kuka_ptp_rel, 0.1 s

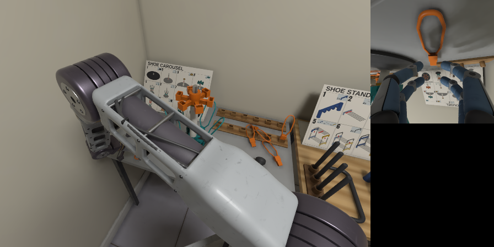R joints -34 70 86 -72 56 61, 855 167 28, 43 -66 -61, 84 55 1, 35, tips 19 -25 147, 18 25 147, -18 25 147, -18 -25 147. Torso joints 483. Base. Head -19 44. Camera 252 163 698, 68 -23 -69, -32 -95 0

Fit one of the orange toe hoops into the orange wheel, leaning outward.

PTP_REL {A1 0.00, A2 0.05, A3 -0.08, A4 0.03, A5 0.01, A6 -0.05}
GRIP(34.8)
